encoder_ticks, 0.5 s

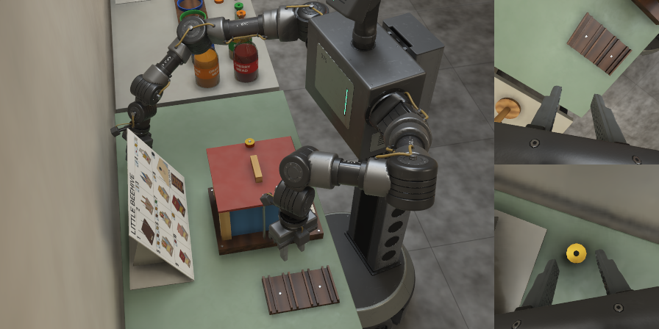R joints 83 30 -116 59 -42 4 -74, 699 -331 806, 33 11 -94, 32 -95 0, 50. L joints 136 52 -131 115 -77 23 66, 450 401 1087, 0 0 -100, -98 -18 0, 41. Torso joints 750. Base. Camera 868 1213 2382, -24 -64 -73, -92 38 -3
2990,2394,729,2721,1575,2093,1205,50,3601,2637,554,3358,1176,2315,2799,41,750,0,0,2048

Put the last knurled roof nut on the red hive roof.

2951,2350,718,2627,1605,2135,1169,50,3601,2637,554,3358,1176,2315,2800,41,750,0,0,2048
